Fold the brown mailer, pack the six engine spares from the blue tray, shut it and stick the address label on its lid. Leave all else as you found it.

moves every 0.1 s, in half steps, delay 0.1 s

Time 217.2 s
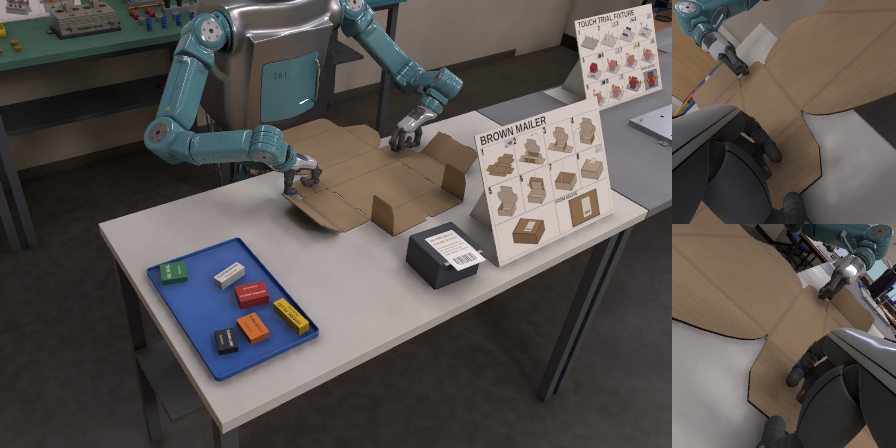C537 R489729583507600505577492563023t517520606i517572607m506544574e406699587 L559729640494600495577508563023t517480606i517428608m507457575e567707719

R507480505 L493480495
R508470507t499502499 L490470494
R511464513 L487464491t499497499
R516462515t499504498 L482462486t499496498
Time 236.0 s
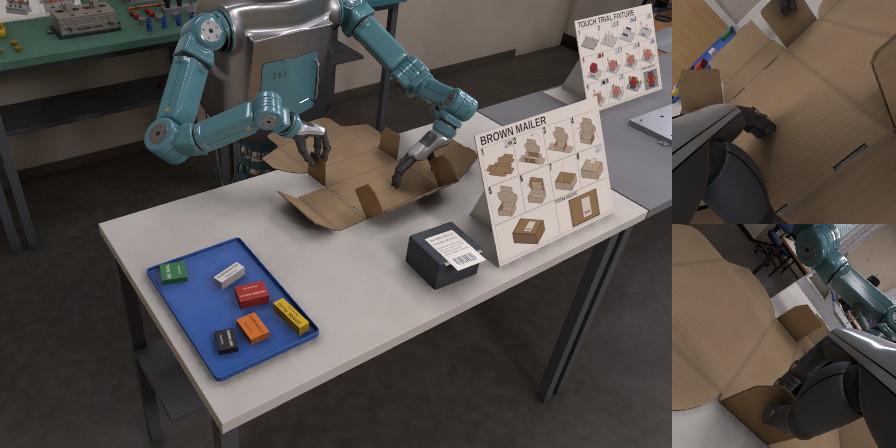C537 R496713596522598499578483560000t515537625i521552626m504552626e406701588 L564727603500600504578497562096t514520618i522379615m506375611e563688678

Rt502517493i499490495m500495496
Rt502517493i499490495m500494497
Rt501517493i499489495m501493497
Rm501493497
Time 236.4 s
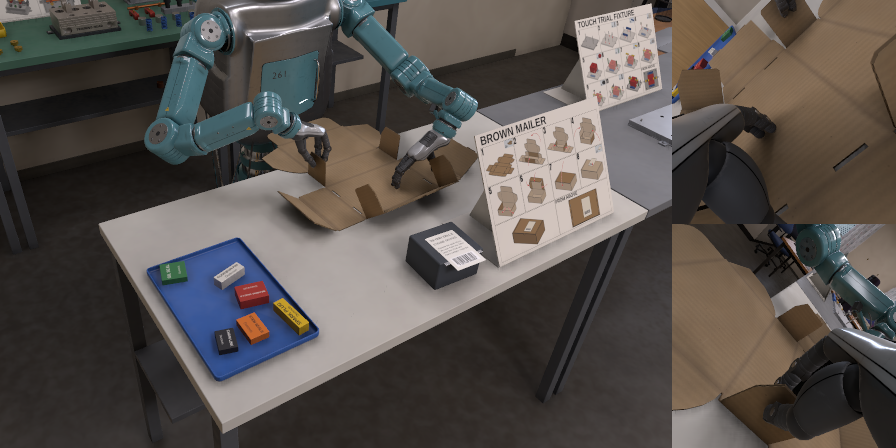C537 R496714596522598499578483560000t515539624i521551625m505552625e405701588 L564727603500600504578498562096t514520618i522379615m506375611e563688678

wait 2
R505496493503500501500
R512490488504500503500
R516486481504498503500
R517484476506498504500
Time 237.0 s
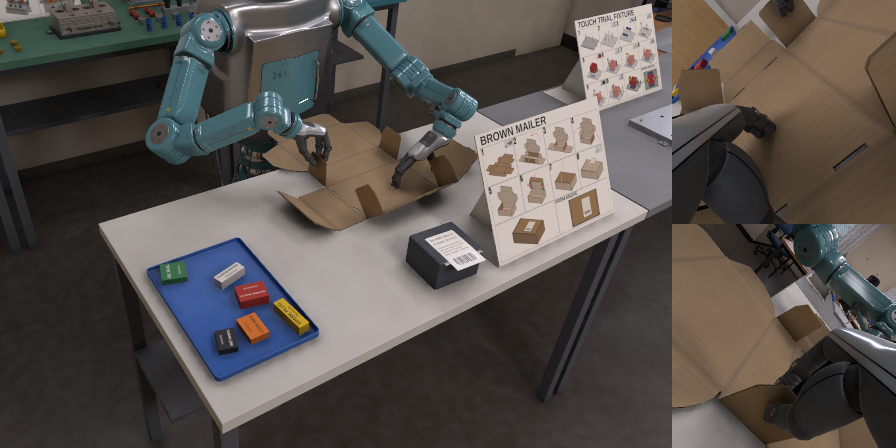C537 R497713595521598501578483560000t515539624i521551625m505552625e407700588 L564727603500600504578497562096t514520618i522379615m506375611e563688678

R522484472506500504500
R524484471506500504500
R526480470506498504500
R527484467507498505500
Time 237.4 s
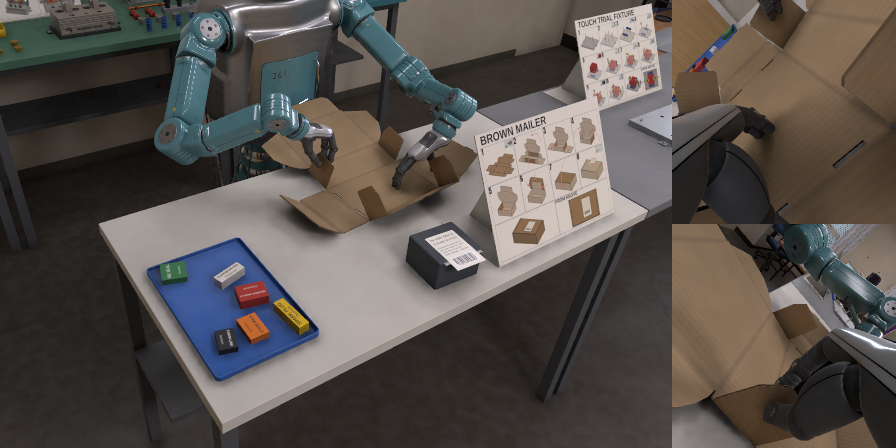C537 R501710589517598506578483560000t516538624i521551625m505553626e415697584 L564727602500600504577497563096t516519618i520378614m503375611e563688678

R530490466507500505500
R530496466506500504500i500491496m500492495
R521498479
R511498490500500500500
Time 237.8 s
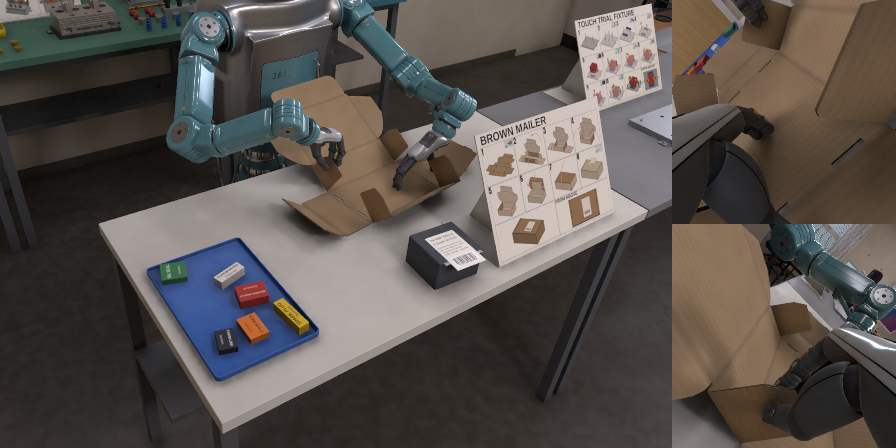C537 R505709584513598511578483560000t516538624i521550625m505553626e422695583 L564727602500600504577497564096t517519618i519378614m502375611e563688678

Lt499497501i502508504
hold
R506498495
R512498488500500500500
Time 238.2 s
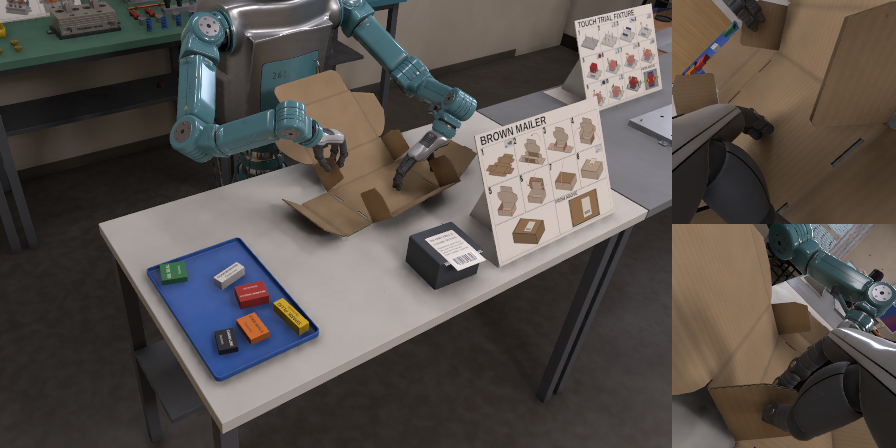C537 R506709583513598512578483560000t516538624i522550625m504553626e423695582 L564727602500600504576497564096t517519618i519378614m502375611e563689679

R519498480504500503500i498492497m500491495
R525500477504500503500
R523502478504500503500
R515502486 Lt499499501
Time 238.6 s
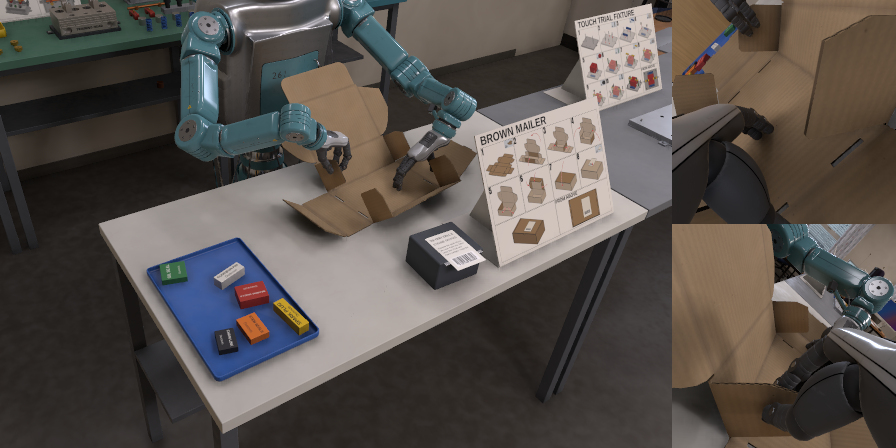C537 R508709580511598514578483560000t516538624i521550625m503553626e427693582 L564727602501600504576497565096t517519618i519378614m502374611e563689679

R510500493
hold
hold
R514506487501500502500
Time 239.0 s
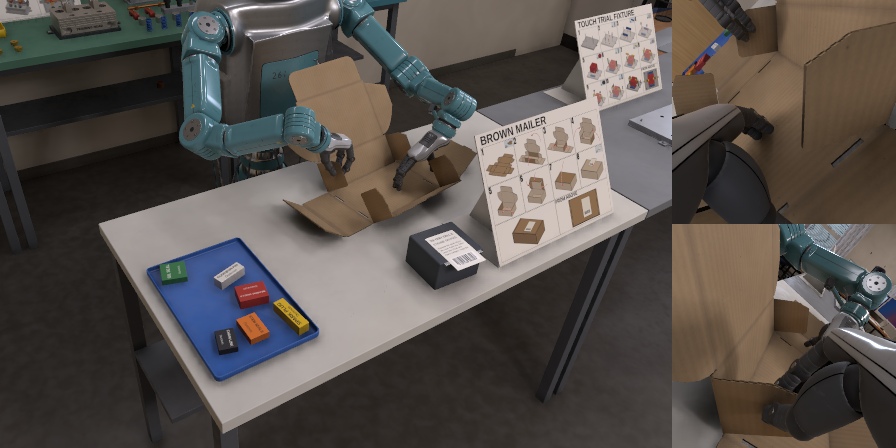C537 R510709579510598515578483560000t516538624i521550625m503553626e429692582 L564727602501600504576497565096t517519618i519378614m502375611e563689679

R521510479504500503500 Lt499497501
R524514475504500505500
R525516477504500505500
R525520477504500505500t499518493i499493497m502490494
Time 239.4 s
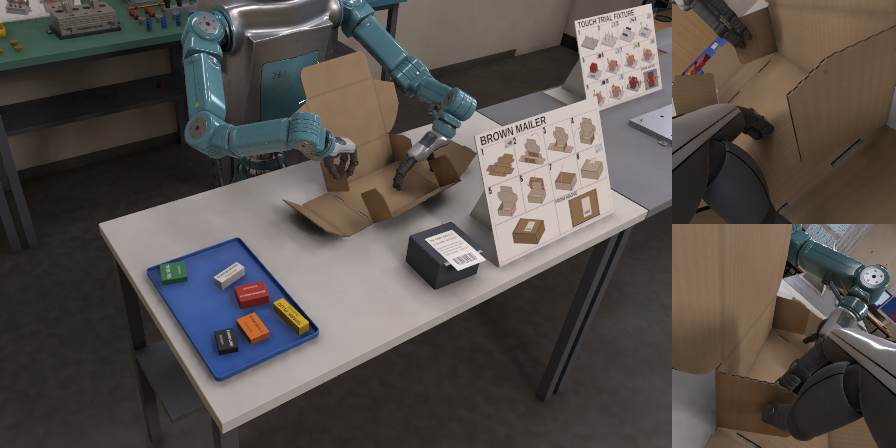C537 R512710576507598518578483560000t517538624i521550625m503553626e433690581 L564727602501600504576497565096t517519618i519378614m502375611e563688679

R523522478504500505500
R521524479504500503500
R518524482504500503500
R514516487
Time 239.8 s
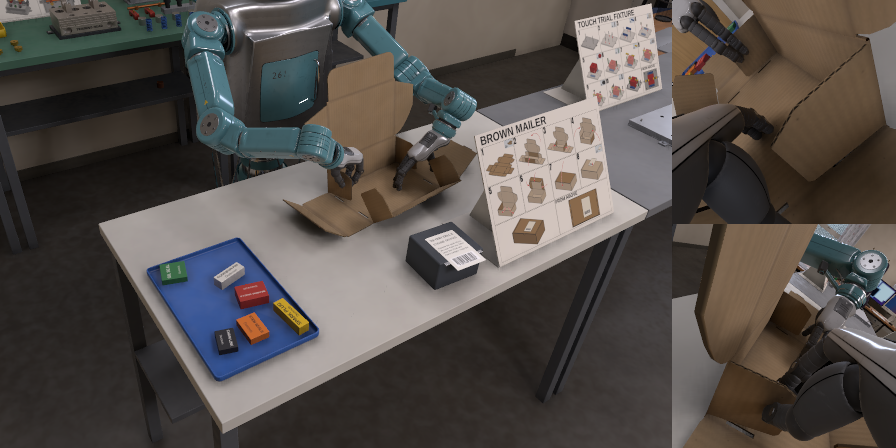C537 R516715572504597522578483560000t516538624i521550625m505553626e441687582 L564727602501600504576497565096t517518618i519378614m502375611e563689679

hold
hold
hold
R504506498 L501532511
R503506501 L500532513 B502499501
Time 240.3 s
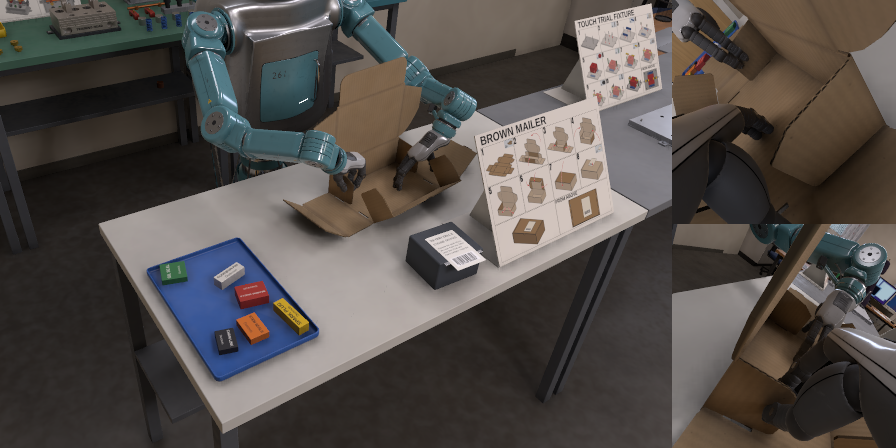C537 R517715571503597523578483560000t516538624i521550625m505553626e442687582 L564727602501600504576497565096t517518618i519378614m501375611e563689679

R500506504 L497532517 B504498501
R497506508t498518493i500494498m500489494 L495532522 B506497501
R494504512 L493532523 B508497502
R493506514500502500500 L491532527511506495500 B509496503
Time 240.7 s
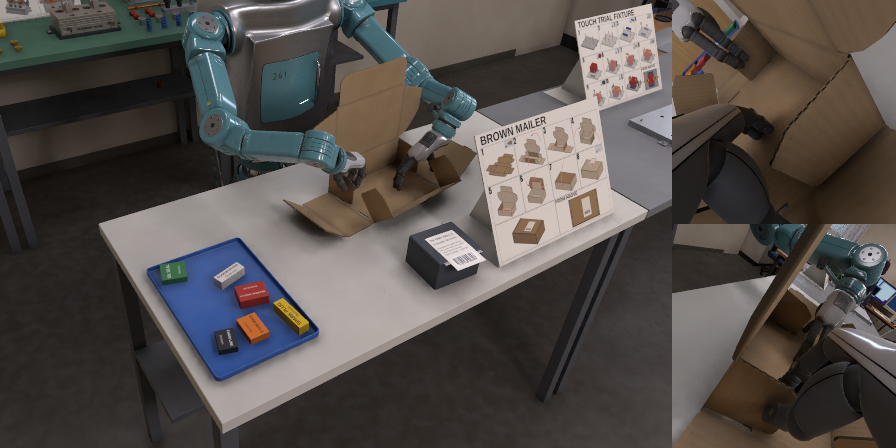C537 R517715571503597523578483560000t516538624i521550625m505553626e441688580 L564727602501600504576497565096t516518618i519378614m501375611e564690679

R491506518 L490532529 B510495503
R489504519500502500500 L488532530 B512495504
R488506521500504500500 L487532533512506497500 B513495504
R487506524 L487532533 B514494504
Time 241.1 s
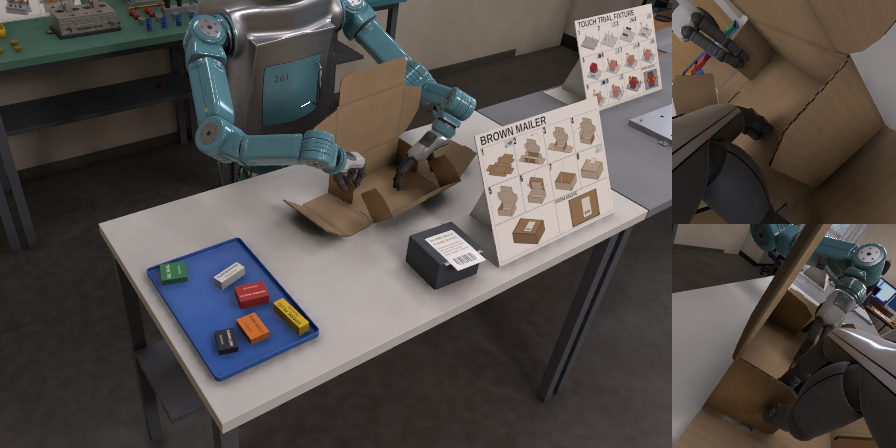C537 R517715571503597523578484560000t516538624i521550625m506553626e439692574 L564727602501600504576497565096t516518618i518378614m501374611e567694679

R487504524 L488532535511506495500 B514494504
R487504524500502500500 L485532534 B514494504
R487504524 L486532536 B514494504
R486506522500502500500 L487532533511506495500 B513494504
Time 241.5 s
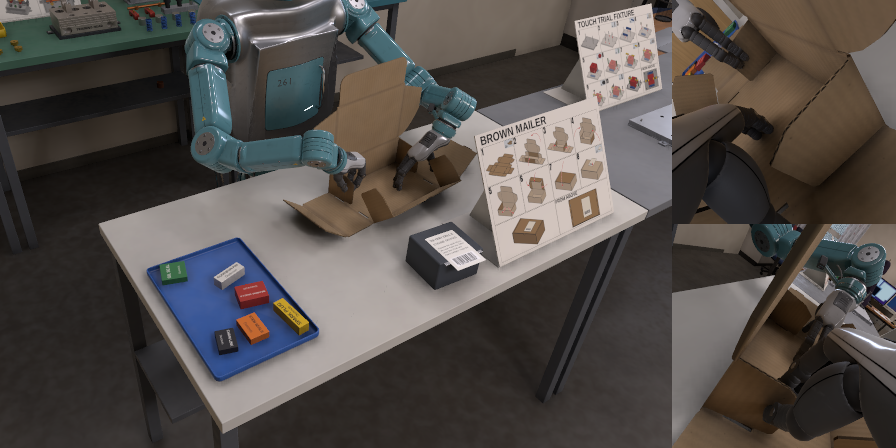C537 R517716571503597522578484560000t516538624i521550625m506553626e437696569 L564727602501600504576497565096t516518618i519378614m501374611e570697679

R488504521500502500500 L489532532 B512495504
R490504520 L488532530 B512495503
R491506518501502502500 L490532529512506497500 B511495503
R493506512 L492532526 B509496503
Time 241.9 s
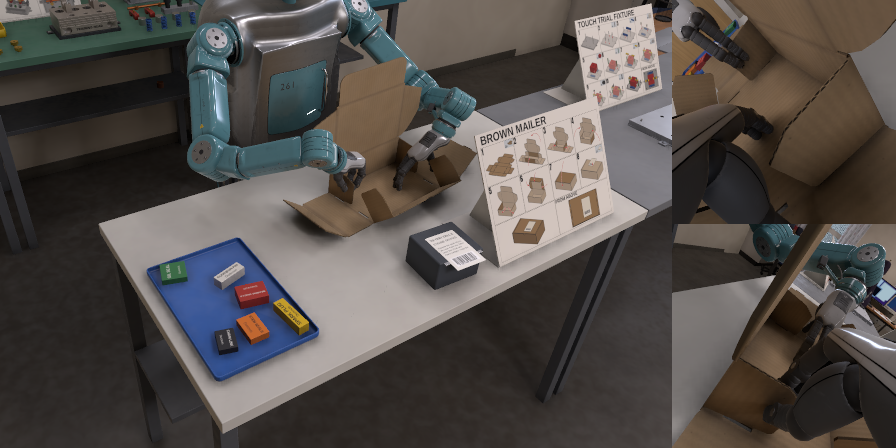C537 R517715571503597522578484561000t516538624i521550625m506553626e436697565 L564727602501600504576497565096t516518618i519378614m501374611e572699679

R494504510500502500500t500517494m499488493 L492532521 B507497502
R497504508 L496532520t499497501i502509504 B505498501
R500504504 L497532517 B503499501
R502504499500502500500
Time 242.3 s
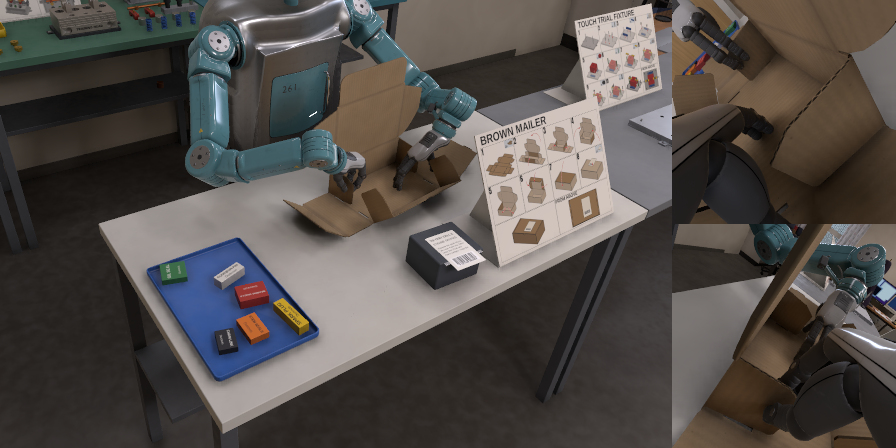C537 R516715571503597523578484561000t515538624i521550625m503553626e436698562 L564727602500600505576497565096t516519618i519378614m501375611e573700678

R504506498 Lt499496502
Rt500518493i499496498
Lt500495502m503505503
Lt500494502i502510505
hold
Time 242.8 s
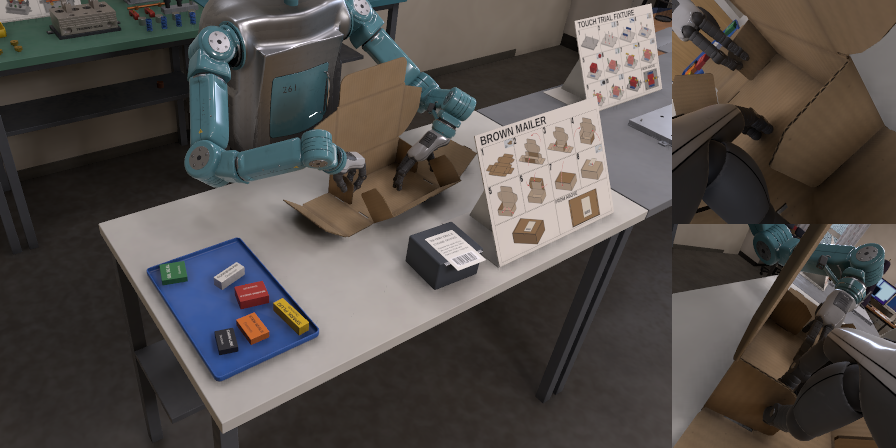C537 R516716571503597523578483560000t515538624i521550625m502552625e435699562 L564727602500600505576497565096t515518618i518378614m501374611e573701679

Lm503505504
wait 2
R503498496500500500500 L504502498500500500500
R505500496 L504496498
R504508498 L502460499t500497502i501506503
R501516502 L498420501t500501500i501500501m501500500
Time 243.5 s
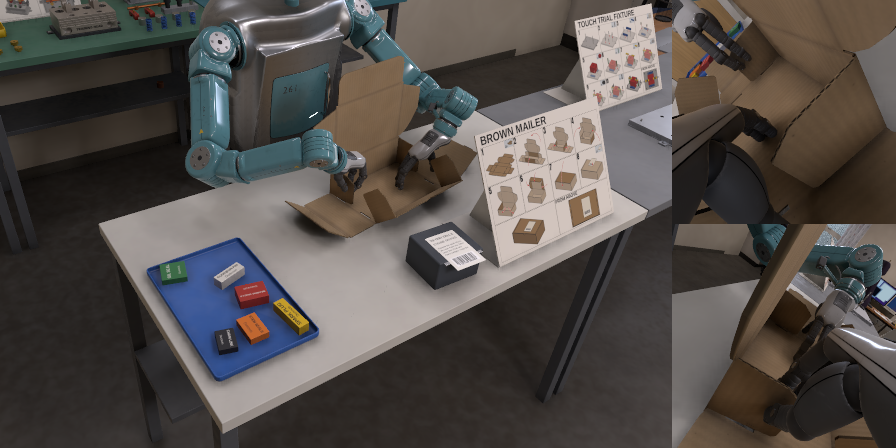C537 R517715571503597523578483561000t515538624i521550625m502552625e436698561 L565725602499600504575498566096t515515620i520386618m504379614e574700678

R498514501501500502500 L505398496500500504500t500513494i501492496m500500501
Ri500493498m503488493 L511408490497496512500
L516436488495494518500
L517466485495492522500m500500501
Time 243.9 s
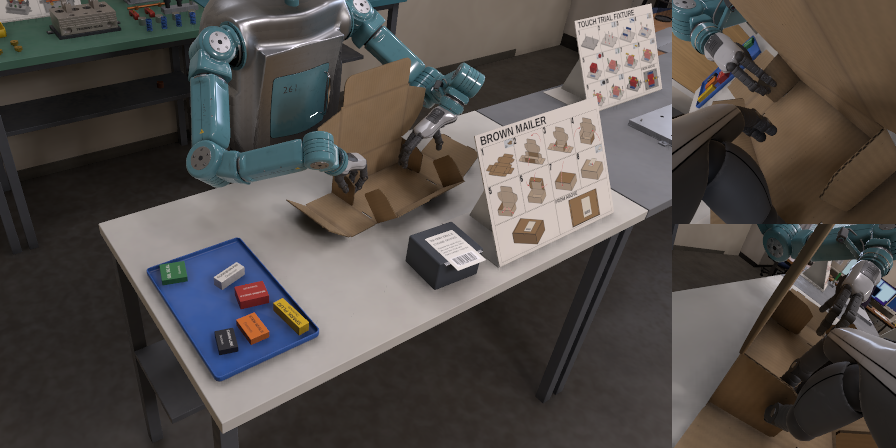C537 R517716571503597523578483561000t515539624i521551626m503552625e436698561 L566705601494600502574503567096t515525615i521380615m504379615e577692673

L521484483492490526500
L524490480491490528500
L527494478491490531500
L526494476491488531500
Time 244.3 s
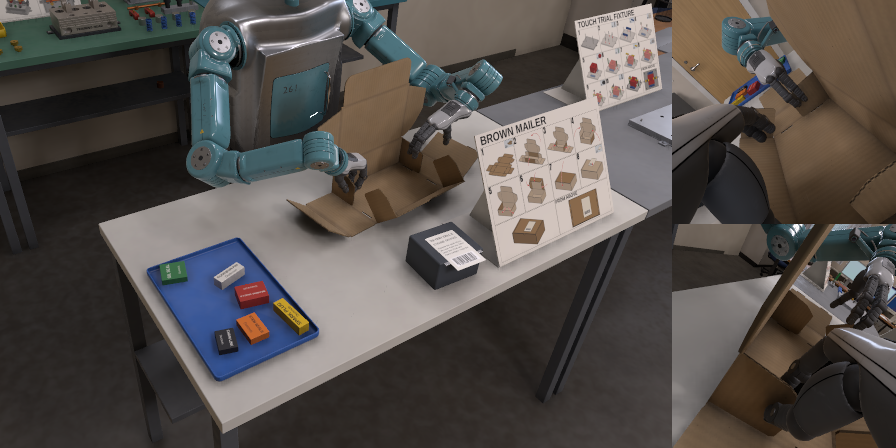C537 R517716571503597523578483560000t515539624i522551626m504552625e436698561 L569701597474597496567521571096t515527614i521379614m504379616e576691671

L526496476489486532500
L525496477490488529500
L516500488493494519500
L506500495
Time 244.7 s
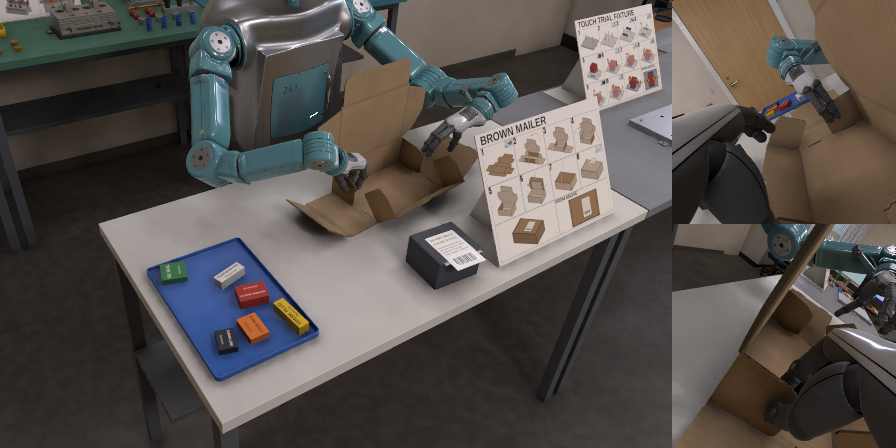C537 R517716571503597523578483560000t515539624i522551626m504552625e436698561 L574700592454588486554540574096t515527614i521379614m504379616e575691669

hold
hold
hold
Lt516490505i501496498m500498500
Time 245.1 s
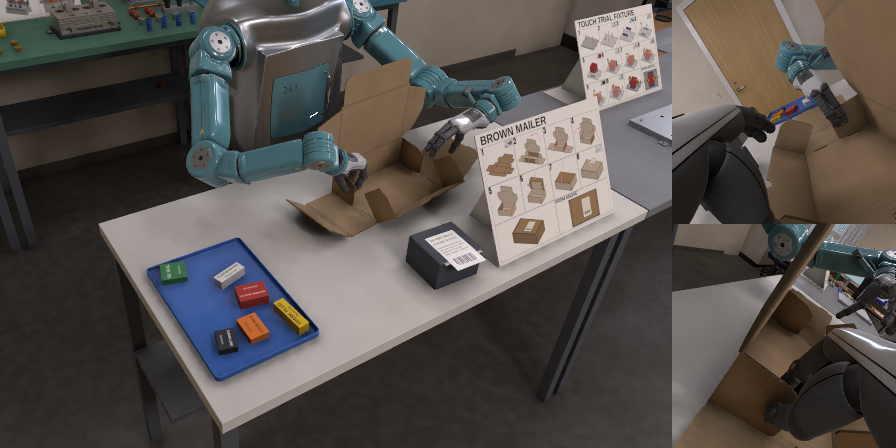C537 R517716571503597523578483560000t515539624i522551626m504552625e436698562 L574700591453587485554541574096t515527614i521379614m504379616e575691669

Lt547463505i503488493m500493499
Lt562432491i504487492m500479494
Lt546410470i504486489m501473488
Ri498492497 Lt504408458i503488489
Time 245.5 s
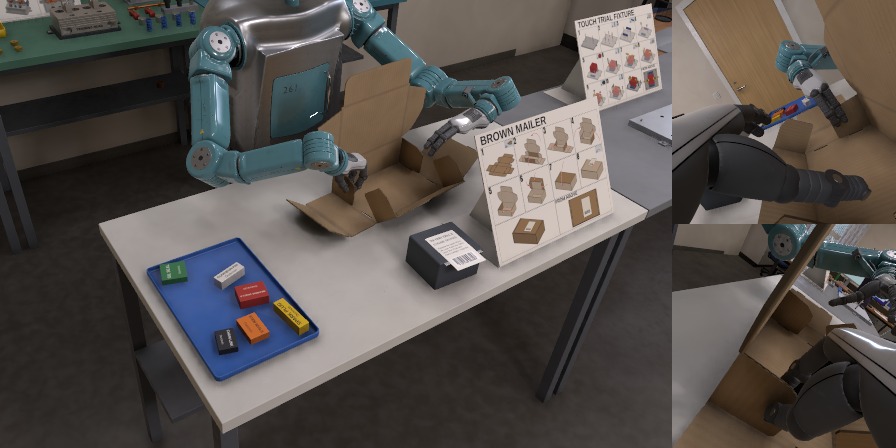C537 R517716571503597523578483560000t515539624i522551626m504552625e436698562 L574700591454587486554541574096t573479614i524367607m504362613e575691669

Lt480435466
Lt476468485m500496496
Lt486490498
L502506499t490495499
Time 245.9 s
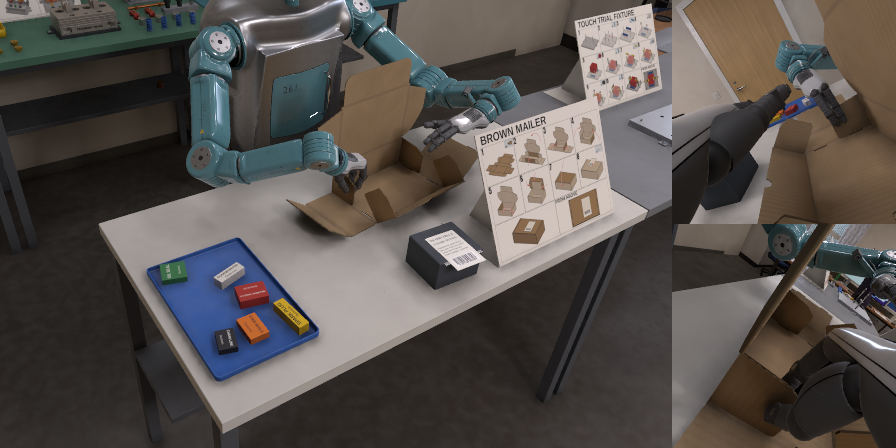C537 R517716571503597523578483561000t515539624i520551626m504552625e436698562 L574700591454587486554541574033t563400575i527357597m505347602e575691669

L509540496
L516576492
L516586492t498499500
L512576497
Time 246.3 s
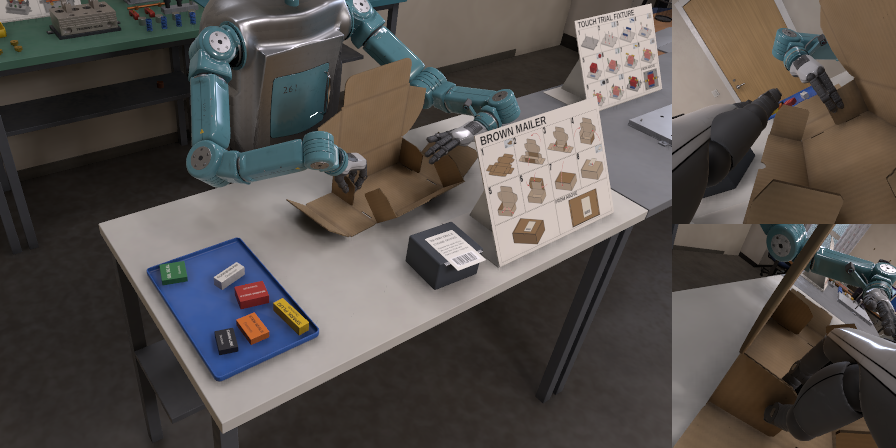C537 R517716571503597523578483561000t515539624i520551626m504552625e436698562 L577712590453587486554541574030t556396574i527357597m505347602e574692668

L504560503
L495544507
L485526516
L477514526
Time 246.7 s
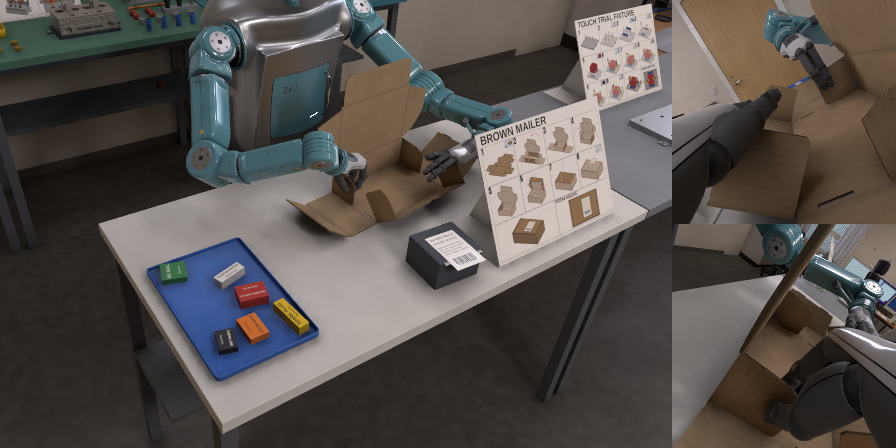C537 R517716571503597523578483561000t515539624i520551626m504552625e436698562 L576721592454587485554541574029t556396574i527357597m505347602e572696670

L473512533
L474512530
L475514527
L475518527
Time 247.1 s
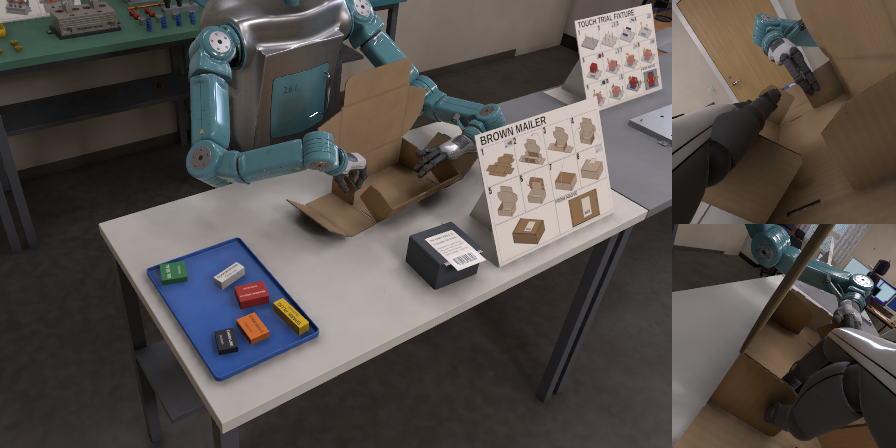C537 R517716571503597523578483560000t515539624i520551626m504552625e436698562 L571722598455588485554541574029t555396574i527357597m505347602e570703678

L475522527
L477526526
L479530526
L482530522
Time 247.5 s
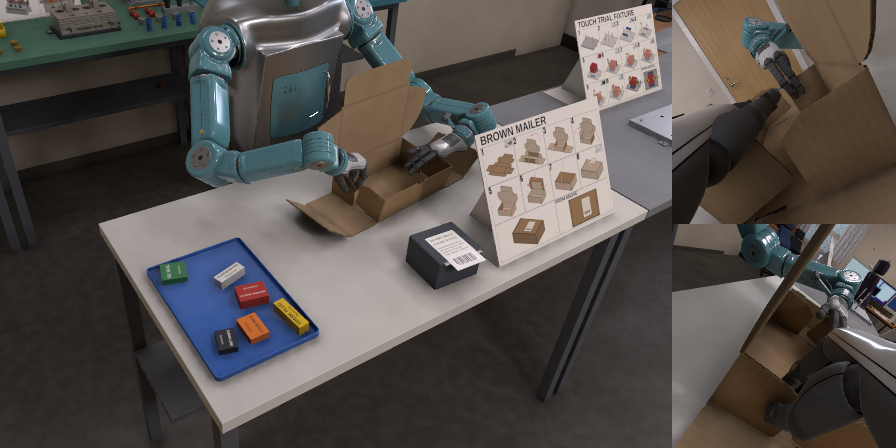C537 R517716571503597523578483560000t515539624i520551626m504552625e436698562 L566725603455588484554541573029t555396574i527357597m505347602e568709685

L489530514504500505500
L496528506
L501524502
hold
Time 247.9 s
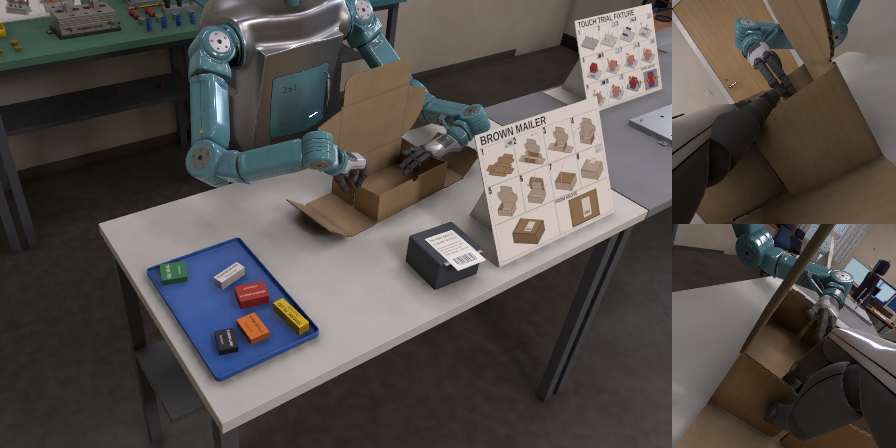C537 R517716571503597523578483560000t514539624i520551626m504552625e436698562 L564727605455588483555542573029t555396574i527357597m505347602e567710687

hold
R499514503t501508497i500496498m501494496 Lt501501500
Rt501500500i500499500m500499500
Rt500499500i500501500m500501500 Lt502501500
Rt500499500i500502500m500502500 Lt502501500
